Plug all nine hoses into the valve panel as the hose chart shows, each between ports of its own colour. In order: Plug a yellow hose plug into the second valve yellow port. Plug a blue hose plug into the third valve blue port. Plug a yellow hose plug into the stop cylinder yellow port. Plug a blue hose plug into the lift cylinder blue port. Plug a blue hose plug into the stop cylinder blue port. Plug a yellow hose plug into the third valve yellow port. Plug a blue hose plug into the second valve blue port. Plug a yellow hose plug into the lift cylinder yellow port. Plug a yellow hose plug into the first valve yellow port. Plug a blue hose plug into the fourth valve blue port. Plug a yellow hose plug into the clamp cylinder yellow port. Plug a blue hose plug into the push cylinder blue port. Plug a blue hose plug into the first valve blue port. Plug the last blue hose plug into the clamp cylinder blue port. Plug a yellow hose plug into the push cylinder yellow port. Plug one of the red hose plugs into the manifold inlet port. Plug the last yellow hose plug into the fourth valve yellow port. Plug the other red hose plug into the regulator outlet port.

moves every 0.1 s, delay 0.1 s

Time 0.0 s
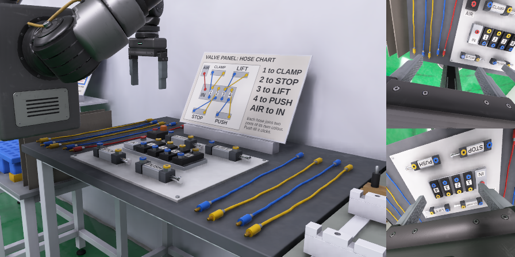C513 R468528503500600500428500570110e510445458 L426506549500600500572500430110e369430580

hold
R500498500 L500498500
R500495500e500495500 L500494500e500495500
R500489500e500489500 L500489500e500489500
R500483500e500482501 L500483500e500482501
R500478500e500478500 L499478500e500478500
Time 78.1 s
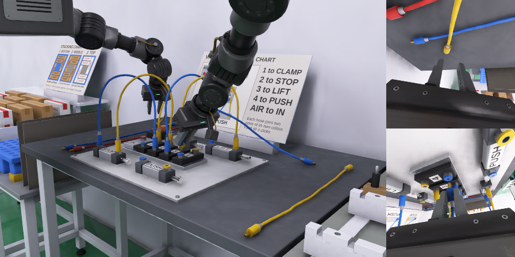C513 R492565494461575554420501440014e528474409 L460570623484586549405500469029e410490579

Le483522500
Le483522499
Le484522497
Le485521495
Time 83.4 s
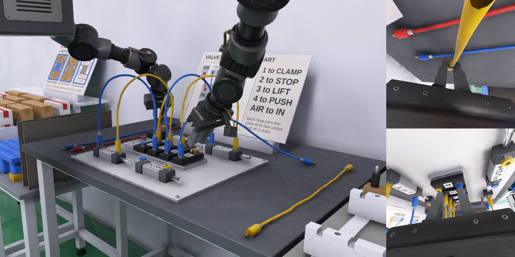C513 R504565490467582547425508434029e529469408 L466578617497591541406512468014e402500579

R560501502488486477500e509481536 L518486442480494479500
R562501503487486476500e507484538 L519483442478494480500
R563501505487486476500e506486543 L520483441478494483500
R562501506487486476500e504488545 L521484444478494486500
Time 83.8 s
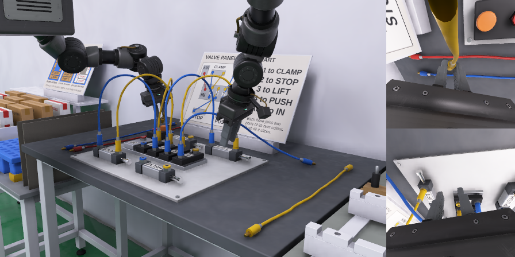C513 R526565490486594530442516420029e532462420 L472573596521596518414527456014e393511576

R562502509486485475500 L524487445477494488500
R562502513486485475500 L528487443475494489500
R560504518486486475500e494507551 L532489439474494491500
R559505521485486475500e490513554 L536489436472494492500
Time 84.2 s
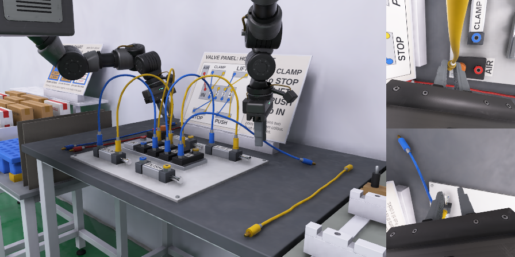C513 R550566493512598513464516408029e533458437 L481567575536593492423525441014e396516567

R555506523485486476500 L537492437472494493500
R552508525486487477500e483522552 L536497441474494494500
R542508522489489481500e483523544 L529500454479495496500
R528508516492493487500e485521531 L519503470486497497500
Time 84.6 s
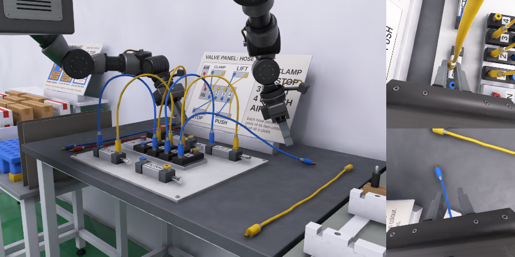C513 R572568501540592499484506401029e529464457 L494564551546581464430508429014e403515558

R516505509496496492500 L509503485493499498500
R506502504498498496500 L503502494
hold
hold
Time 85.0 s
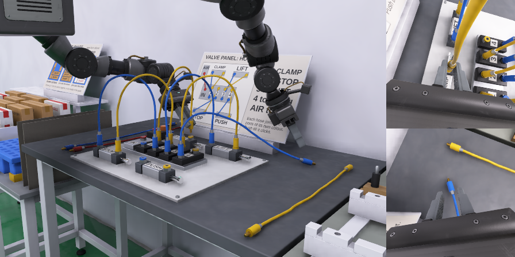C513 R580570505551586495491500400029e525470465 L499565542549575455432500427014e406515554

hold
hold
hold
hold
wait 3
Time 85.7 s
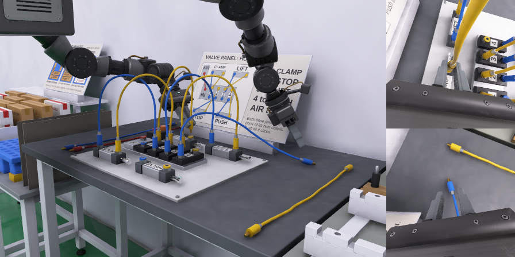C513 R579570505551586495492500400029e525470466 L499565542549575455431500427014e406515554

hold
R502505500 L500503500
R504512500 L499507500
R508521500501501500500 L499508500
R511525500e487529509 L499508500
R511526500e484532511 L500507500
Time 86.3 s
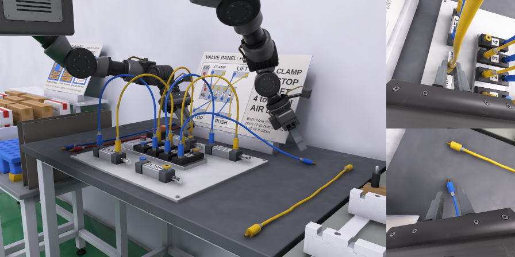C513 R581574505551586496491500400029e523474467 L499567542549575455432500427014e406515554

R509523499500500500500e482530514 L500506500
R507517500500500500500e483524513 L500504500
R505511500
hold
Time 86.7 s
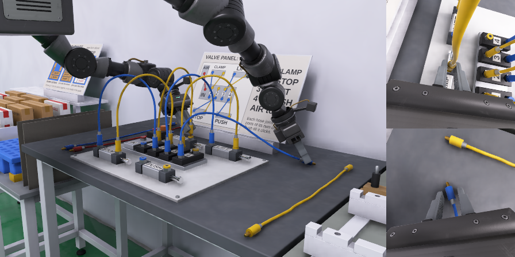C513 R585583505551586495491500400029e516485472 L499569542549574454431500427014e406515554

R501503500
hold
hold
hold
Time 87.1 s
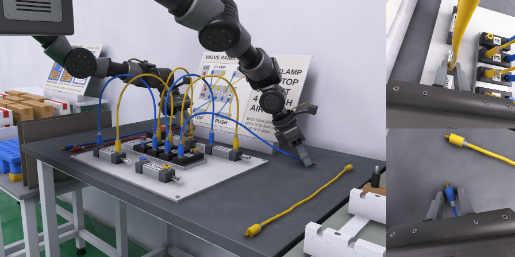C513 R585584505551586495491500400029e514487473 L499569542549574454431500427014e406515554

R500499501500500500470 L500505500
L500508500
L500511500
L500512500
R501501500 L500513500500499501500
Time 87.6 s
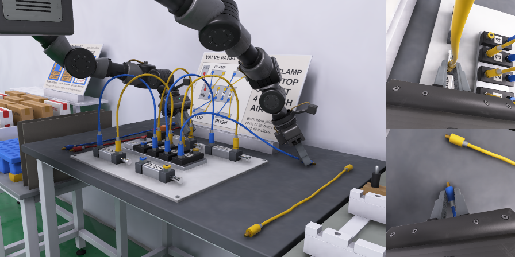C513 R585584505551586496491500400015e515487473 L499570542549574454431501427014e406515554

L500513500
L500510500
hold
L500506500
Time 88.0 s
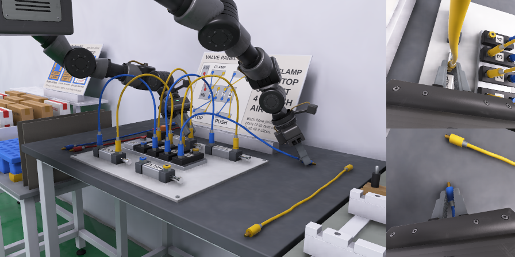C513 R585584505551586496491500400014e514487473 L499572542550574454432500427014e406514554

L500503500
L500501500
L500499500
L500498500
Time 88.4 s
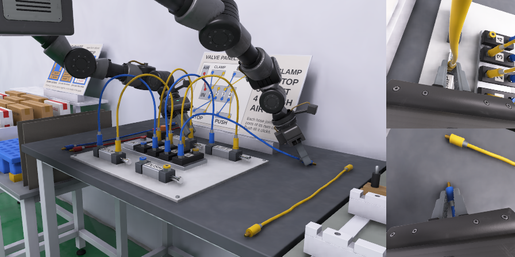C513 R585584505551586495491500400014e515487473 L499572542549574454432500427014e406515554

hold
hold
L500498500500500500515
hold
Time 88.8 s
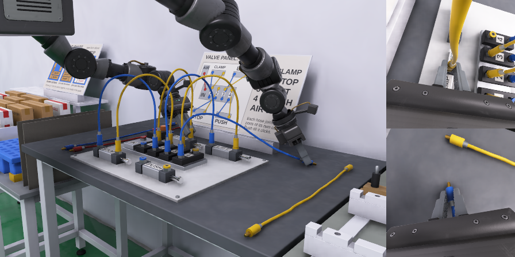C513 R585584505551586495491500400014e515487473 L499572542549575455432500427014e406515554

hold
hold
L499500501
L496496503
L492492506
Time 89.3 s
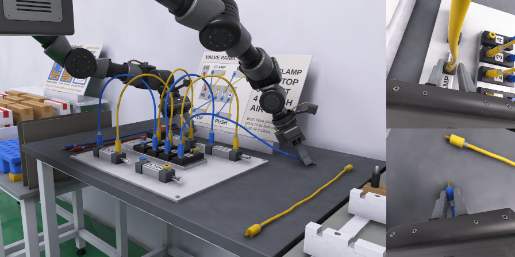C513 R585584505551586495491500400014e515487473 L499571542549575455432500427029e406515554

L485489510499497503500
L477489511499494507500
L470495510498490512500
L466503507498487515500e487510501
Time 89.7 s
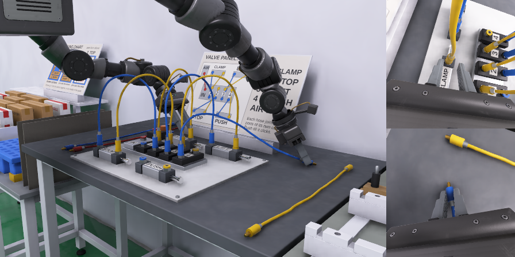C513 R585584505551586495491500400014e515487473 L494567545548576456435497424029e403517555

L467506504497487516500e488506507
L470505503498488515500e485498526
L472505502498489515500e484490539
L465505502497487517500e482481550
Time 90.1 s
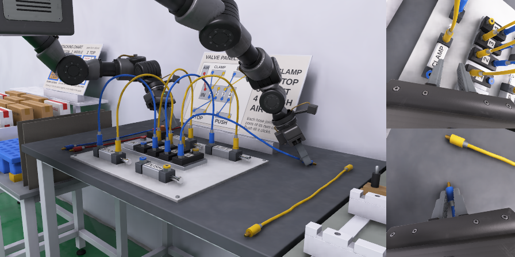C513 R585584505551586496491500400014e515487473 L482568548539583461450484415029e397520558

L457505501496485521500e484474552
L451504500497484524500e488467550
L449504500497484525500e495464544
L449502500497484526500e499463537
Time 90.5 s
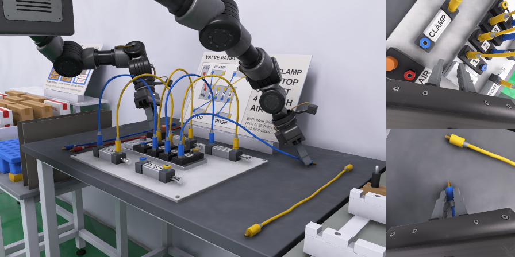C513 R585584505551586495491500400014e515487473 L467570548524591465473472408029e391512577

L449501501497484527500e503464530
L450501500498485527500e507465522
L452501500499486527500e509468516
L453500499499486527500e510472511
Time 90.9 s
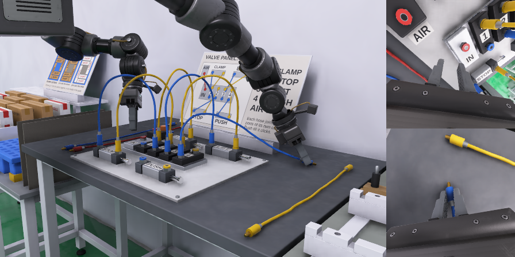C513 R585584505551586495491500400014e515487473 L448571548500594466503466406029e391499589

L453499500500486527500e509476509
L454499500500486527500e510479506
L454499499500486528500e510483503
L456499499500486528500e510487500
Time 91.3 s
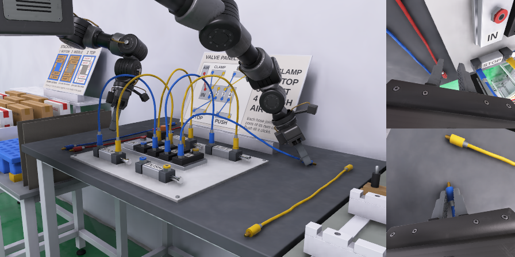C513 R585584505551586496491500400014e515487473 L430571548475590464531472409029e395489593

L456499499500486527500e509492499
L458500498500487526500e507494498
L461501498500488524500e507496497
L470502498500491519500e506498496
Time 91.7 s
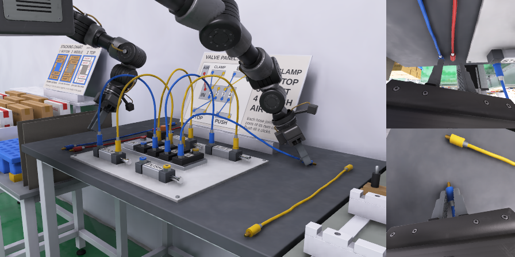C513 R585584505551586496491500400014e515487473 L413571548453577457555488417029e397486593

L480503499500494513500e504501496
L490503499e503501498
L496501500500499503500
hold
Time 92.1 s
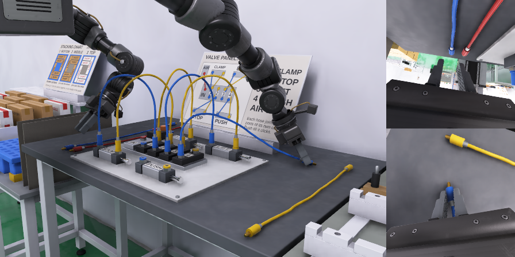C513 R585584505551586495491500400014e515487473 L404572547443567453564499423029e399486591

hold
hold
L497505497
L494510494e497503499
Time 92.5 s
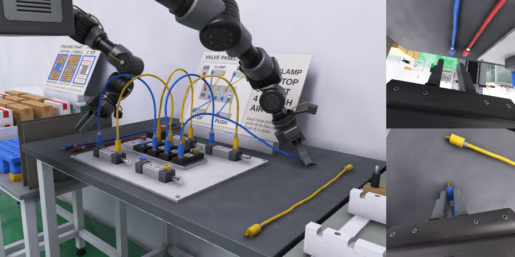C513 R585584505551586496491500400014e515487473 L404572547443567453564500423029e399485591

L490518490e499504497
L488522488500500499500e501503497
L487523487
L488521489
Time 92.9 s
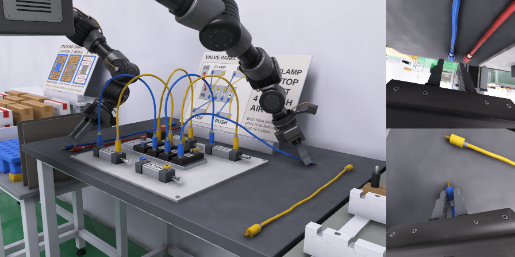C513 R585584505551586496491500400014e515487473 L400579543443567453564500423029e399487590

L491516492
L494510496
L498505498
hold
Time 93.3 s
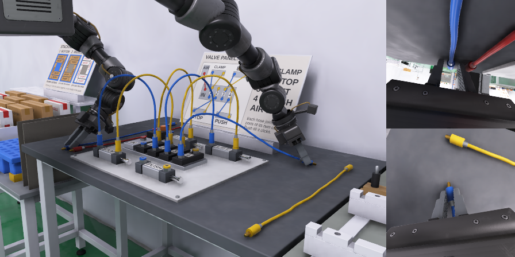C513 R585584505551586495491500400014e515487473 L397584541443567453564500423029e398491589

hold
L500501499500500500470
hold
hold
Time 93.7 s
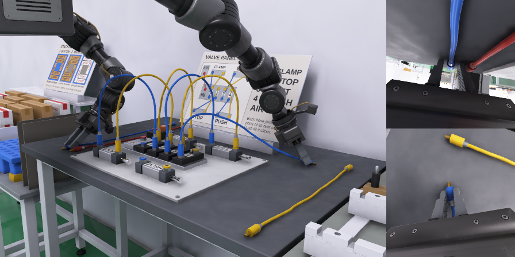C513 R585584505551586496491500400014e515487473 L397584541443567453564500423027e398492589

hold
hold
hold
L500496500
L499491500499501498500
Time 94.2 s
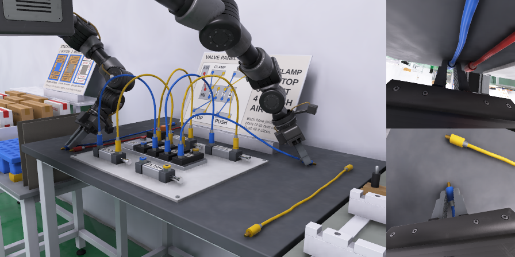C513 R585584505551586496491500400014e515487473 L397584541443567453564500423014e398492589

L498485500498503494500
L497484500497506490500
L496487499495509486500
L495491499494511482500
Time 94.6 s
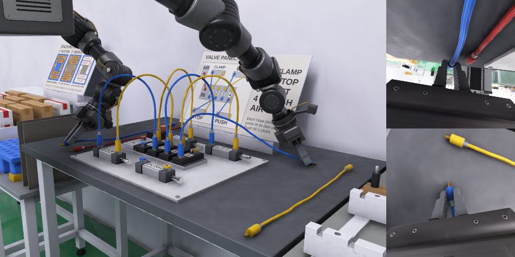C513 R585584505551586496491500400014e515487473 L396580541446570453561494421014e395488593

L494494499494512480500e476487520
L495495499494512479500e475488519
L496496499494512479500e475489517
L498495498494512478500
